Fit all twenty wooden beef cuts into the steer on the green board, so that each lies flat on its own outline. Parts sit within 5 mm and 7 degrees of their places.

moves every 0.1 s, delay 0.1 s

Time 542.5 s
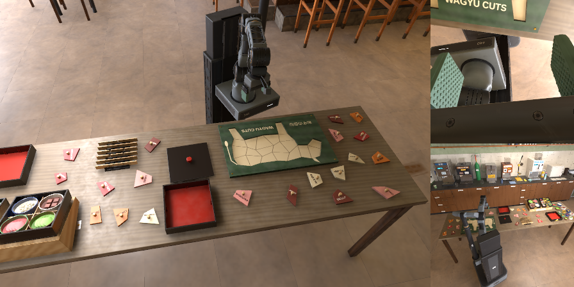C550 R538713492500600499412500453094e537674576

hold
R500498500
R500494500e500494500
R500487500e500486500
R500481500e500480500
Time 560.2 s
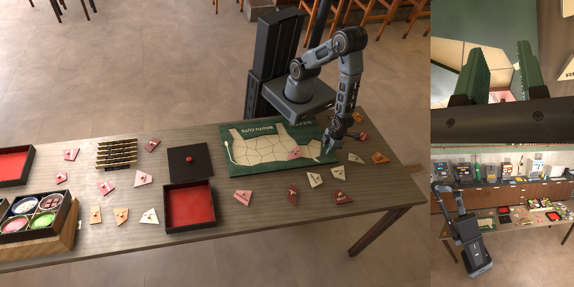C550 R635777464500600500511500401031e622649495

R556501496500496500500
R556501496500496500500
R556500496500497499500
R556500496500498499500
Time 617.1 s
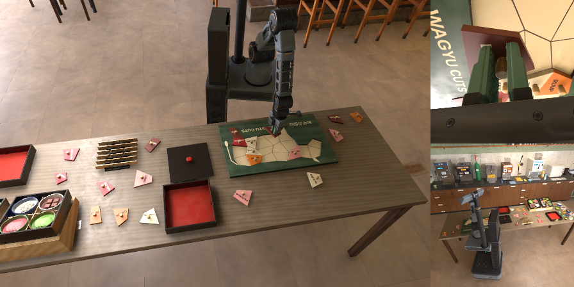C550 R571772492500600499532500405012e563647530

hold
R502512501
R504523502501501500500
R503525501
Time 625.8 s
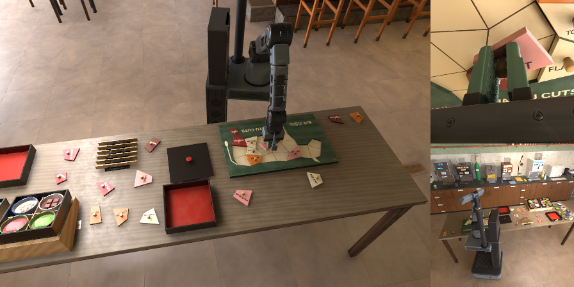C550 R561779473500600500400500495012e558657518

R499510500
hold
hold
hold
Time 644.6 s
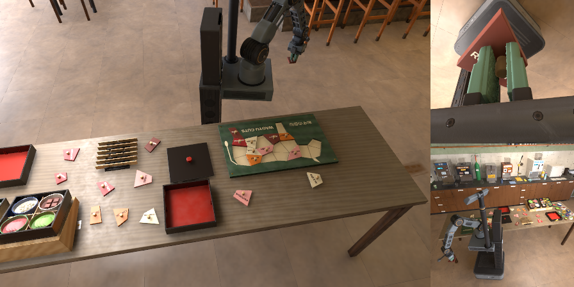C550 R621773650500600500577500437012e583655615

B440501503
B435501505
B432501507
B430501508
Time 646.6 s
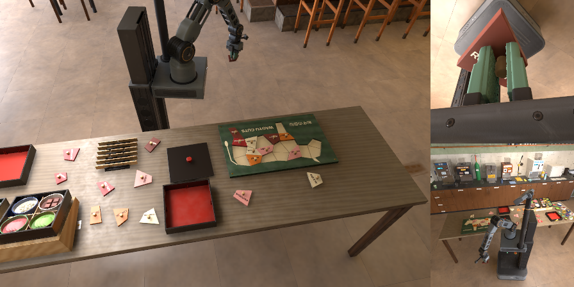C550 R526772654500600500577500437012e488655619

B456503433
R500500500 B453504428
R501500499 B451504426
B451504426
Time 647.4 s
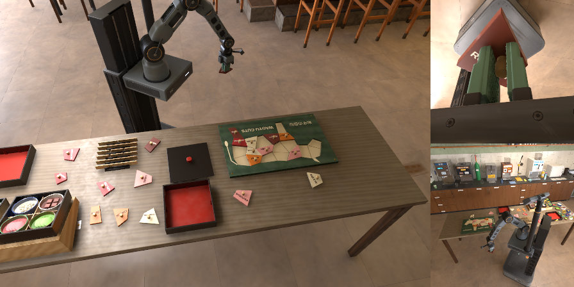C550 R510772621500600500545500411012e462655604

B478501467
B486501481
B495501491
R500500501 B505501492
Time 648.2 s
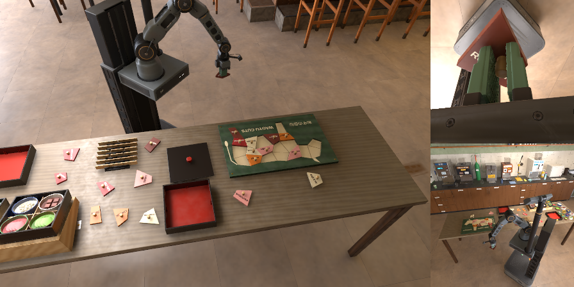C550 R508772608500600499532499405012e458655598

R501501498 B545497432
B551496425
B555495420
B559495417
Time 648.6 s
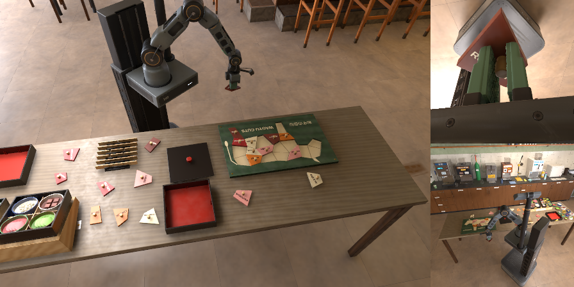C550 R523772575500600500515500401012e471655574

B561494416
B562494416
B561494418
B558494424
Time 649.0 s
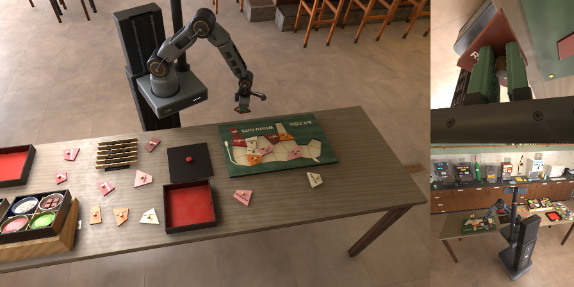C550 R532773526500600500491500400012e482655538

B554495429
B550495437
B544496446
B537497455
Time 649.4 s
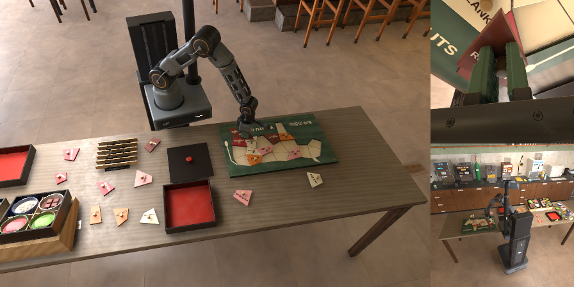C550 R531773481500600500469500405012e484655503

B529498467
R500499502 B520498477
B511498487
R500499502
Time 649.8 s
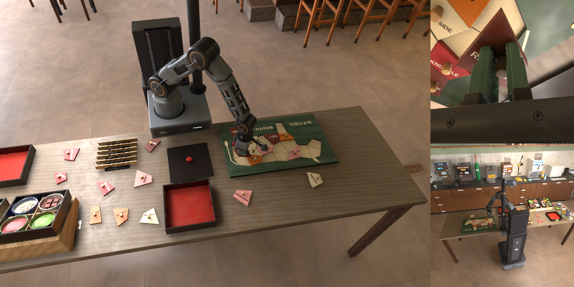C550 R527773457500600500459500409012e483655485

R500499502
hold
hold
hold
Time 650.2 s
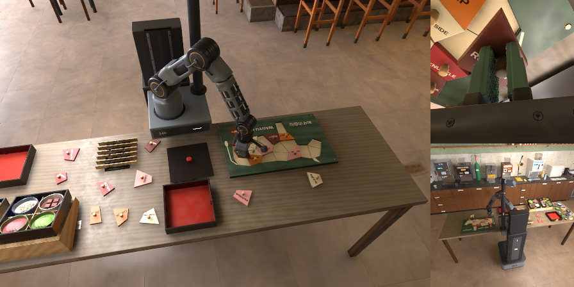C550 R527772457500600500458500409012e483655484

hold
hold
hold
hold
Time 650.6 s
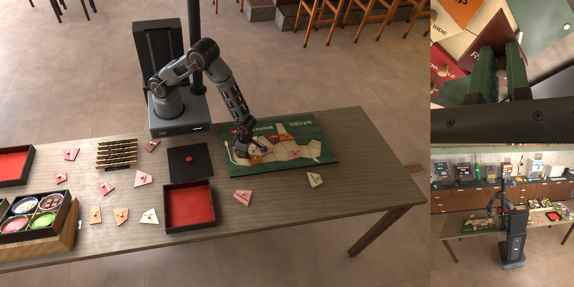C550 R526772456500600500458500409012e483655484

R501512501500499500500 B500500500
R502523501500498500500
R502525501
R501519501
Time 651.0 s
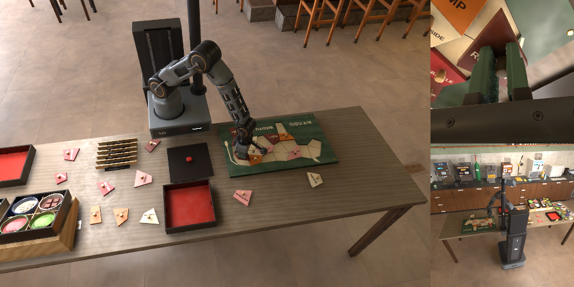C550 R527777456500600500459500409012e485658482

R500512500
R500507500
R499503500
R499501500
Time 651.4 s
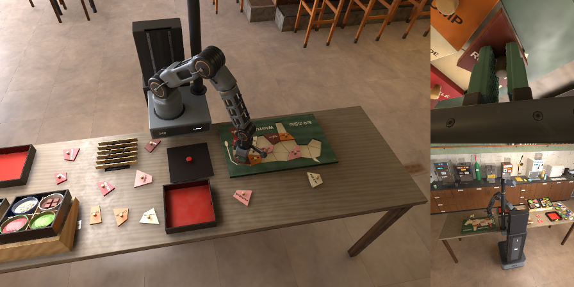C550 R527783456500600500460500408012e488662481

hold
hold
R500501500500500501500
R501502500498499502500
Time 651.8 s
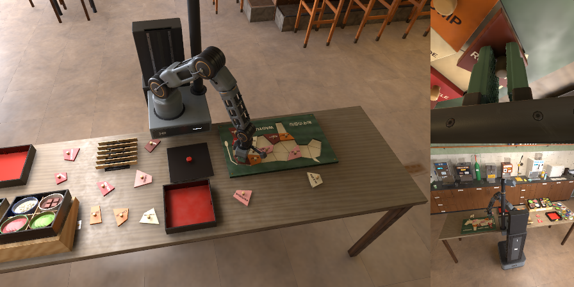C550 R527784456500600500460500409012e488662481

R501504500498499503500
R501505501
R500504501
R502502501
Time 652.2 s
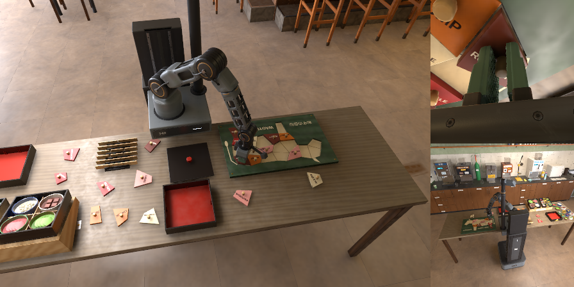C550 R527785457497600498460497408012e490664481

R502501501500500499500
R501502501501500497500
R499503500502500496500
R499504500
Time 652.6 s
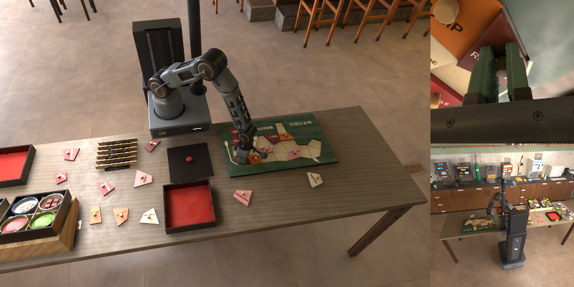C550 R528786457499600499460499408012e490664481

R500504499
R500504499
hold
hold
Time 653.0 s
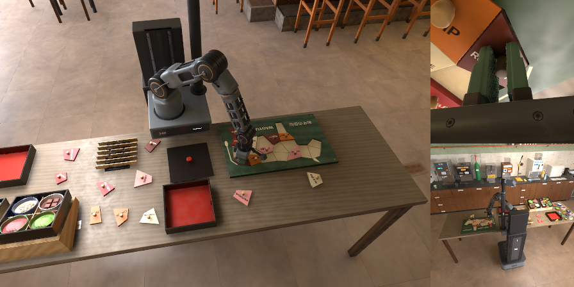C550 R528788457501600500460500408012e490665480

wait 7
R500500500500500500510
R500500500500500500509
hold
hold
hold
hold
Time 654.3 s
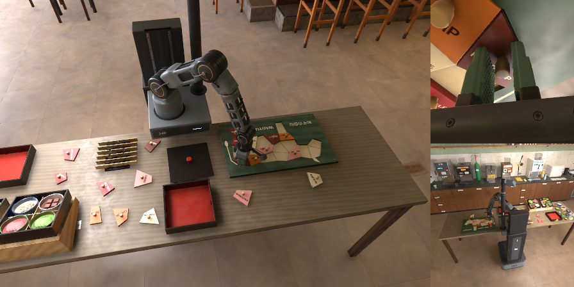C550 R528788457501600500460500408021e490665480

R500498500500500500511
R500488500
R498477499
R490470496500502500500
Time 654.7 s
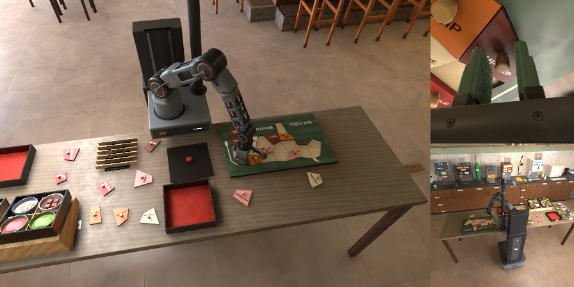C550 R528785457501600500460500408031e490664480

R479469491500503500500
R463474484500505500500
R450481478500507500500
R441490476500510500500
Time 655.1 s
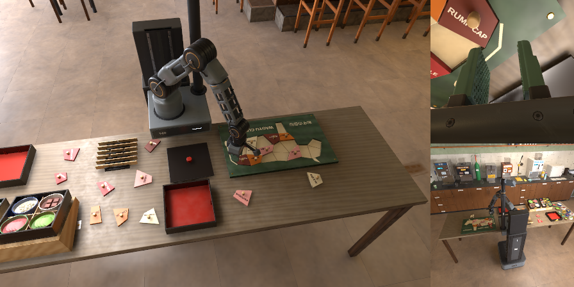C550 R516773452501600500455500411032e480654481

R437496476500512501500
R436499477500514501500
R436500478500516501500
R435500480500518501500
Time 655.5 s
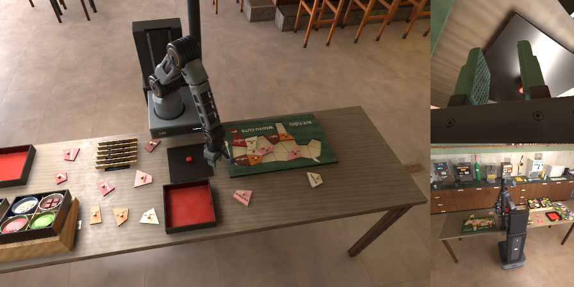C550 R490771442501600500440500420032e466648477

R434501482500519501500
R434501483500519500500
R434501485500519500500
R433500486500519501500
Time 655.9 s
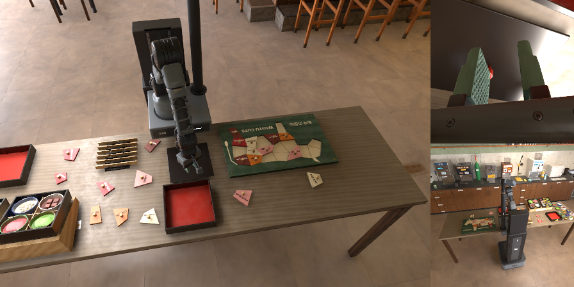C550 R462771435501600500420501440032e451646472

R433500487500519501500
R433500489500519501500
R432500490500520501500
R432500492500520501500
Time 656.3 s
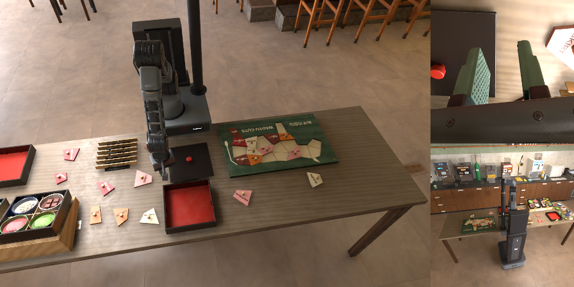C550 R434771430501600500407501464032e436646469

R432501494500519501500
R432501495500519501500
R431501496500519501500
R431501498500518501500
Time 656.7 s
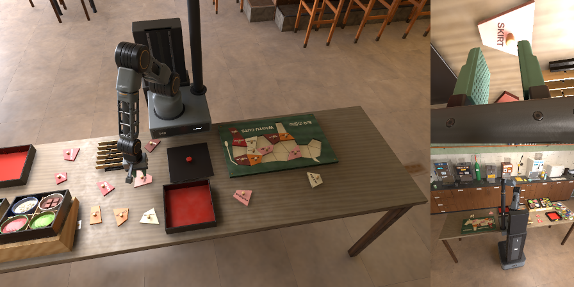C550 R405771428501600500400501491032e421648469

R432501500500516501500
R434505502500514501500
R438510502500512501500
R451519502500509501500
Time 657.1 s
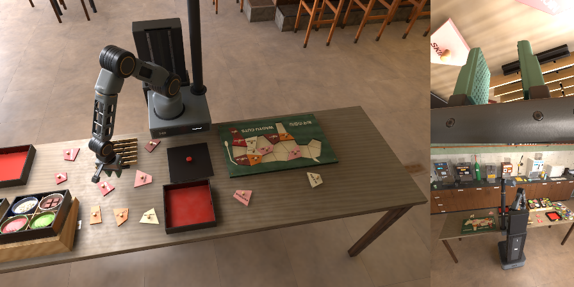C550 R377772429501600500401501514032e407653469

R467525502500507501500
R483524501500505501500
R493519500500503500500
R498511500
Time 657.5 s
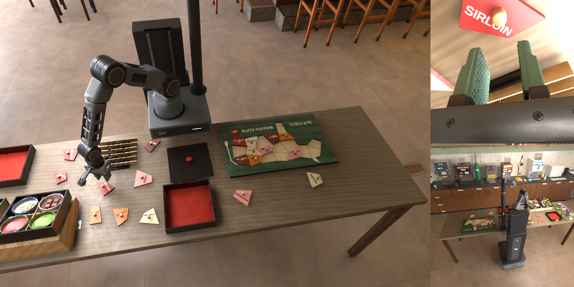C550 R365781429500600500403500523032e397661467

hold
R500501500500500501500
hold
hold
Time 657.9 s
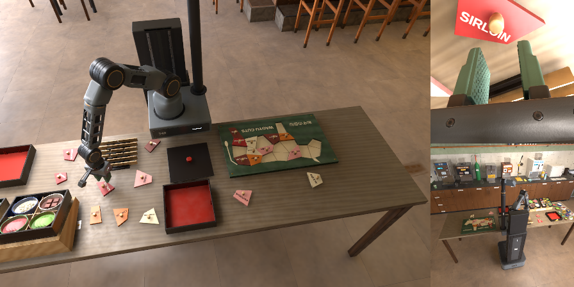C550 R364783430500600500403500524032e395663466

R497503485
R494507474500500500490
R495514479
R498518493
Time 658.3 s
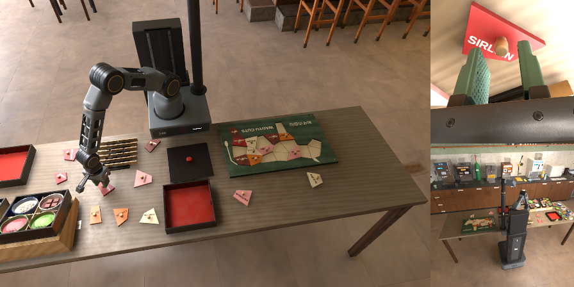C550 R363785423500600500403500524032e395666463

R500514500500500500500
R500509500500500500476
hold
hold
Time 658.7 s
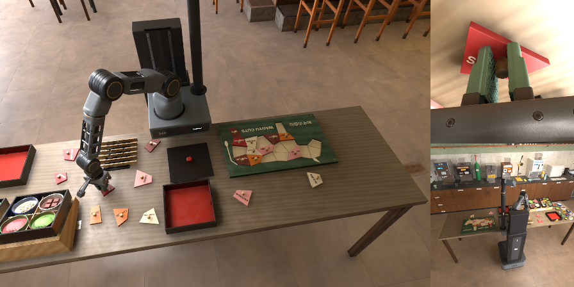C550 R363790422500600500403500524013e393671460

hold
R500499500
R500489500
R502477500
R511469502500499500500
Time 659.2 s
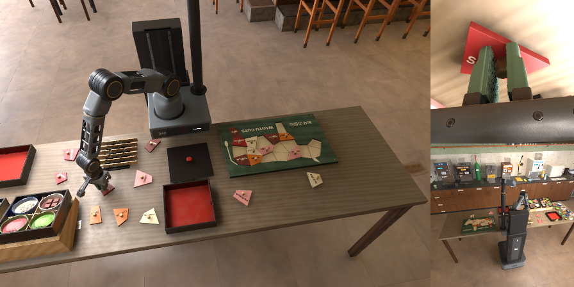C550 R363789422500600500403500524012e394670461

R524468505500498500500
R541473508500497500500
R556482511500496500500
R565491513501494499500
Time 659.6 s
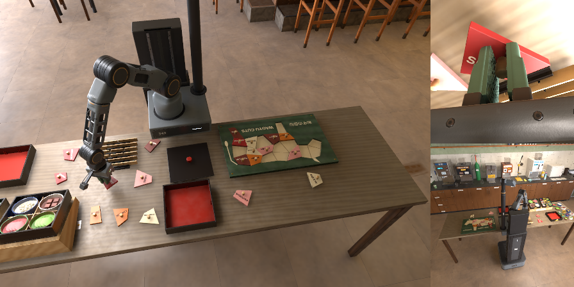C550 R372776424499600500402500521012e402658465

R567497514501493499500
R568499514500492499500
R568500514500491500500
R568500514500490500500
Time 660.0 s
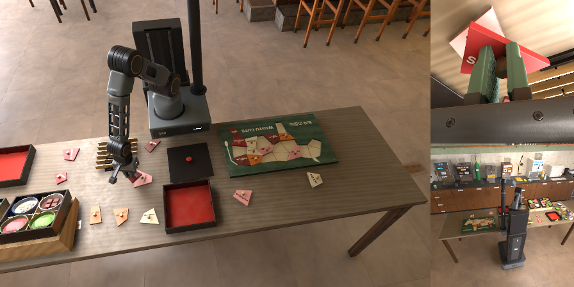C550 R400774429500600500401500512012e417650467

R568501514500488499500
R568500514500487499500
R568500513500486499500
R568500513501485499500
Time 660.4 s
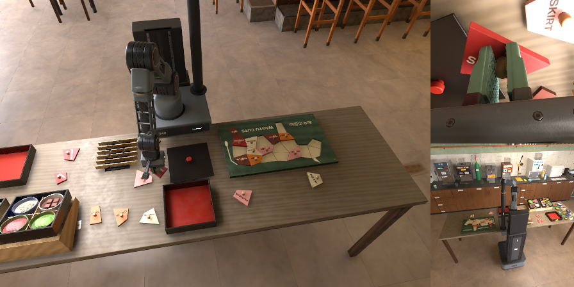C550 R429774435499600500400499495012e432646469

R568501513501484499500
R568501513500483499500
R568500513500482499500
R568500513500482499500
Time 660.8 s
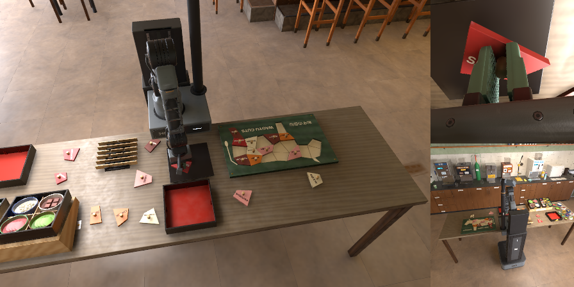C550 R458774440499600500404499472012e449646471

R569501513500483499500
R569501513501484499500
R569500513501485499500
R569500513500487500500
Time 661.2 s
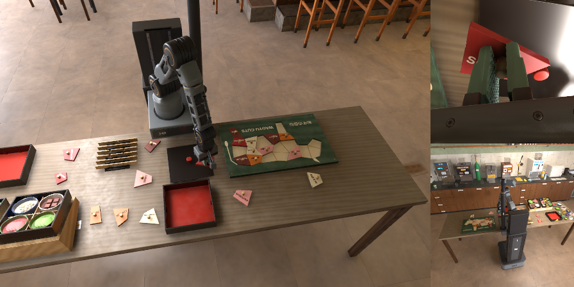C550 R487774446500600500414500450012e464648476

R569501513500488500500
R569501513500489499500
R569501513500490499500
R570500513500492499500
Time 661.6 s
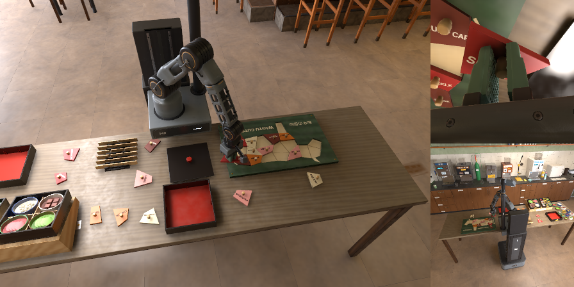C550 R515774452499600500424499435012e478654480

R570501512500493499500
R567503512500494499500
R563506512500495500500
R552513510500497500500
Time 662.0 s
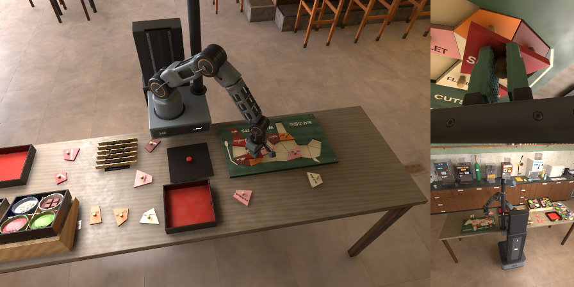C550 R544774457500600500431500427012e492664484

R539520507500498499500
R522521503
R509518501
R502511500
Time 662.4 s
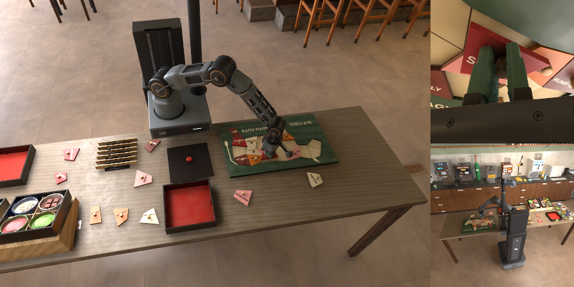C550 R561781460500600500434500425012e501677486

hold
hold
hold
R500501500499500501500
R501502501497499501500
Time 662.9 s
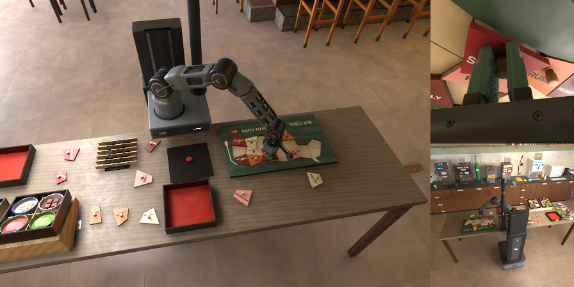C550 R561784460500600500434500425012e502679485

R501503501497499501500
R500504501
R499505500
R500504501
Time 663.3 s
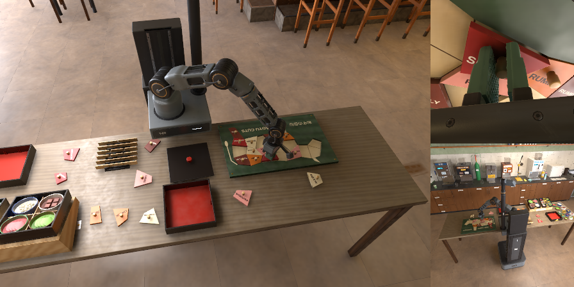C550 R562785461499600497435497424012e503680486

R500502503
R500501502502500499500
R500502500503500499500
R500503499503501499500
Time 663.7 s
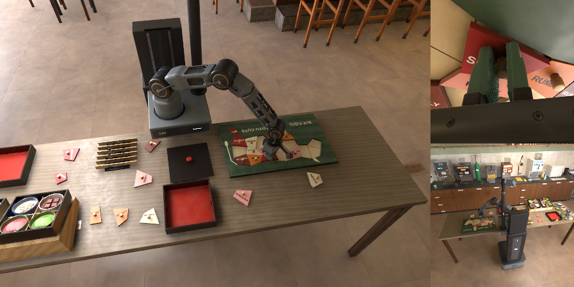C550 R562786462499600498435498424012e503680486

R500504500
R498503499
R497503498500499500500
hold
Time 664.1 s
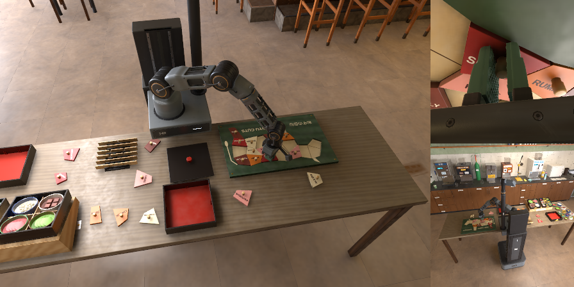C550 R561788461500600500434500425012e503681485

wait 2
R499500500
R499500500500500500510
R500499500500500500508
hold
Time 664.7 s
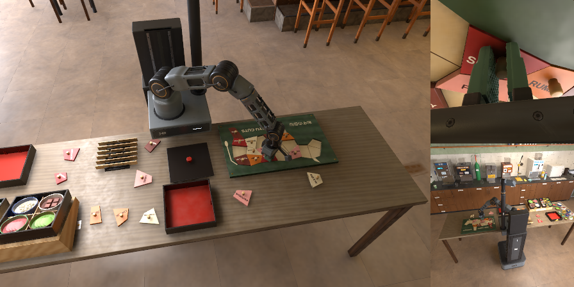C550 R561788461500600500435500424012e503681485

hold
R500498500500500500509
R499489500
R498479500
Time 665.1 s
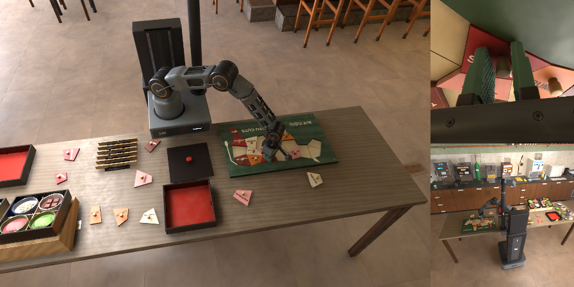C550 R561787461500600500435500424020e503681485

R490470497
R479468492500501500500
R462473486500502500500
R448481482500502500500
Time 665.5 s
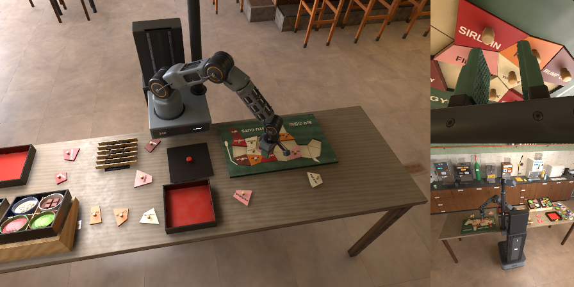C550 R555775459501600500434500425031e498671486

R440489480500503500500
R437496479500504501500
R436500478500505501500
R436500478500505501500
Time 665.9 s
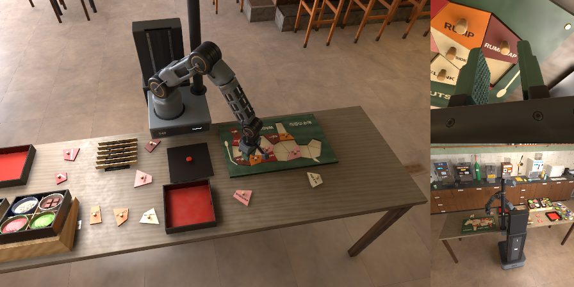C550 R529771450500600500430500428031e485658482

R435500478500506500500
R435500478500507500500
R436500478500508501500
R436500478500508501500
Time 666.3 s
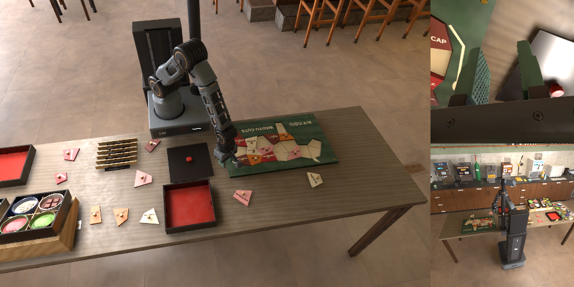C550 R502771441501600500424501435031e471651477

R436500478500509501500
R436500478500510501500
R436501477500510501500
R436501477500511500500
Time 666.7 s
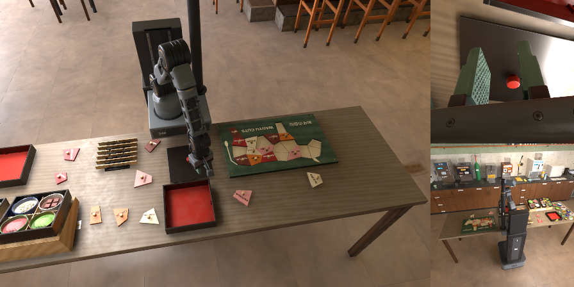C550 R475771432500600500416501446031e458648472

R435501477500512500500
R435500478499512501500
R436500478499512501500
R436501477500511501500
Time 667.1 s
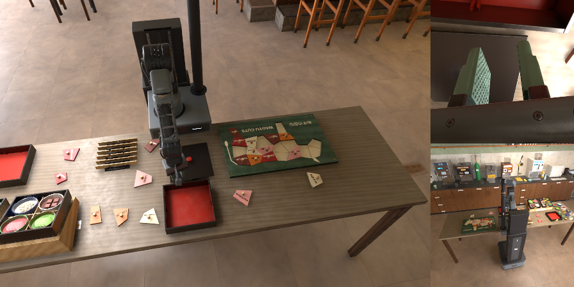C550 R448771423501600500408501461031e444648467

R435501476500510501500
R435501476500510501500
R435500477500509501500
R435500477500508501500
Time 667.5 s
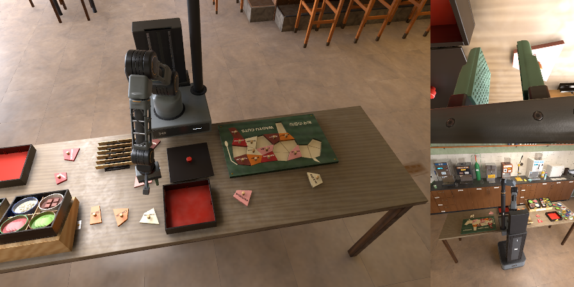C550 R420771414501600500403501475031e430651463

R435501477500507501500
R435501477500507501500
R435501476500506500500
R435501476500506500500
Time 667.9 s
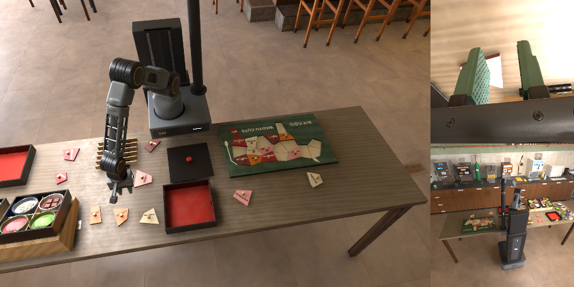C550 R393771405500600501401500486031e416658459

R437505478499505501500
R442511480499504501500
R455519484500503501500
R469525488500502500500
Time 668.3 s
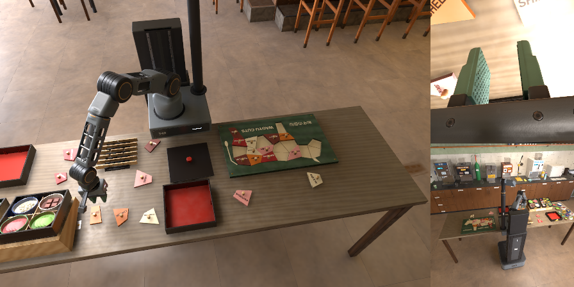C550 R368774397500600500400500492031e403670455

R483525493
R493520497500501501500
R498511499
hold
